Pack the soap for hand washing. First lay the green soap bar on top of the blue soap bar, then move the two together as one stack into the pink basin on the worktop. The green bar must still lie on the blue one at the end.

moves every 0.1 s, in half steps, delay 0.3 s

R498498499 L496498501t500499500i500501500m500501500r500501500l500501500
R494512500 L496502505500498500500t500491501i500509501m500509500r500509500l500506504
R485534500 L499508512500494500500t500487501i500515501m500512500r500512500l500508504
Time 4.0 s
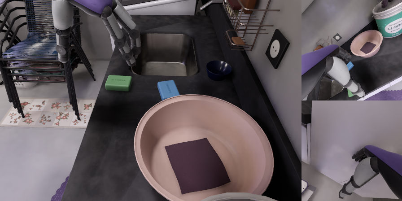C544 R402656124500600500600500494168t526481716i537682718m507683719r478684713l451681680e254617090 L460580377500600501400500506168t526519716i537318718m507317719r478316713l451319680e332577411

R479544500 L499518525499484498500t500485501i500513500m500512500r500512500
R479534502m500499500 L500528537499474498500t500487500i500511500m500512500r500512500
R485516502 L499532541499468498500t500488500i500512500m500512500r500512500l500501501
R492506500m500498501 L499530539501466498500t500487500i500512500m500512500r500512500l500501501
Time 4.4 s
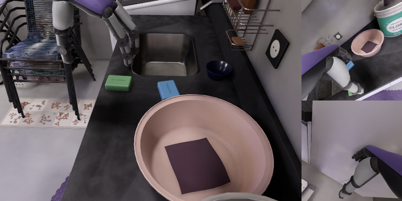C544 R400661124499600500600501494168t526481716i537682718m507685719r478684713l451681680e250615090 L460582380500600500400500500147t527504718i537333719m507329719r478329713l451327684e330579410

L500528535501466498500t500488500i500511500m500512500r500512500l501504502
L500526531501468498500t500496500i500505500m500510500r500505500l501509504
L498524529502468499500t500497500i500503500m500505500r500505500l501510504
L498522529502466499500m500499500r500504500l500512504
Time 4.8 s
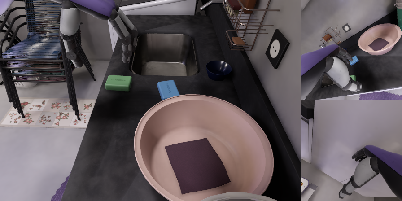C544 R398663124500600500600500494168t526482716i537682718m507683720r478684713l451681680e247613091 L461589389502600498403501475114t527487718i537349719m507346719r478345713l451329685e327584407

L501524527501466498500t500491500i500505500m500501500l500511503
L501524527501468498500t500498500i500502500l500501501
L500522529502468499500t500493500i500505500m500505500l500502500
L499522527502466499500t500504500i500498500m500501500
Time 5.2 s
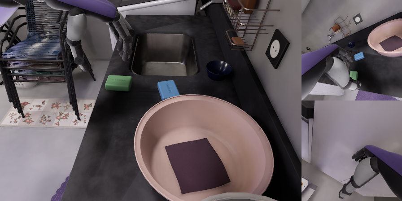C544 R398663124500600500600500494168t526481716i537682718m507683720r478684713l451681680e247613091 L461595395504600498413502451105t527483718i537353719m507350719r478351713l452345691e326588404

L499522525501466498500
L499524525501468498500
L501524527501468498500
L499524527500466500500
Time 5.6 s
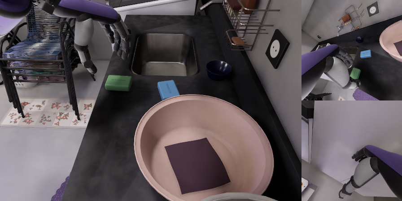C544 R398663124500600500600500494168t526481716i537682718m507683720r478684713l451681680e247613091 L462600401506600499429504430104t527483718i537353719m507353719r478351713l452347691e328591401

L501524527500466500500
L501526527500468500500
L500530529501468498500
L500532531501466498500e544508483
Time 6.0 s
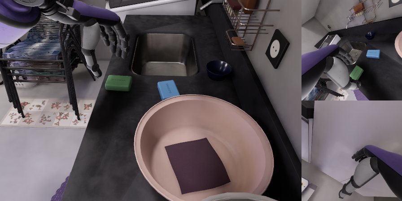C544 R398663124500600500600500494168t526481716i537682718m507683720r478684713l451681680e247613091 L462605407507600500449504414106t527484718i537352719m507352719r478351713l452347691e332594397

L500534531501466498500
L501538534501466498500
L501546534500472500500
L501554534500480500500
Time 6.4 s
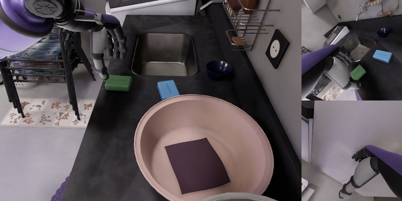C544 R398663124500600500600500494168t526481716i537682718m507683720r478684713l451681680e247613091 L462612414509600501473503404106t527484718i537352719m507352719r478351713l452347691e337597394

L499548527502490499500
L498534514502496499500
L496516505
hold
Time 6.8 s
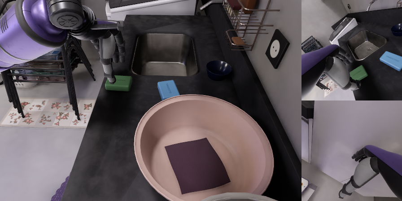C544 R398663124500600500600500494168t526481716i537682718m507683720r478684713l451681680e247613091 L463623421509600501489502401106t527484718i537352719m507352719r478351713l452347691e339600390

hold
hold
hold
hold
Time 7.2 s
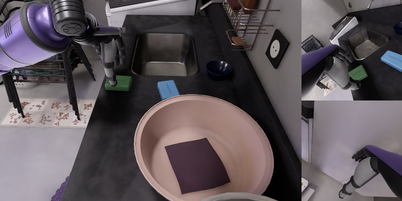C544 R398663124500600500600500494168t526481716i537682718m507683720r478684713l451681680e247614091 L463625422509600502489503401106t527484718i537352719m507352719r478351713l452347691e338601389

R496500501
L496498501
hold
L496498499
hold
Lt500499500i500501500m500501500r500501500l500501500
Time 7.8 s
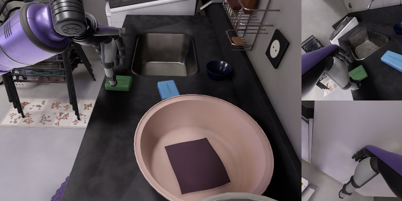C544 R398663124500600500600500494168t526481716i537682718m507683720r478684713l451681680e247613091 L463625422509600502489503401106t527484718i537352719m507352719r478351713l452347691e337601389

L498504501t500495500i500505500m500505500r500505500l500505500
L501510502l500505500
L504524501t500495500i500505500m500505500r500505500l500505500e520498495
L504536501t499500500i500501500m499500500r500504500l500503500
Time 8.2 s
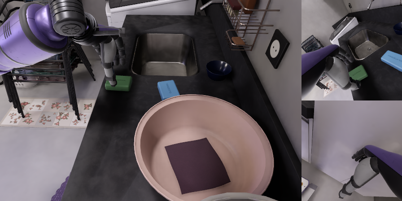C544 R398663124500600500600500494168t526481716i537682718m507683720r478684713l451681680e247613091 L463625422509600502489503401105t527484718i537353719m507353719r478352713l452348691e337601389

L499544502t500493500i500504500m500502500
L498546501t500497500i500502500m500502500
L496538501t500494500i500504500m500503500
L496528499t500501500i501500500m500501500
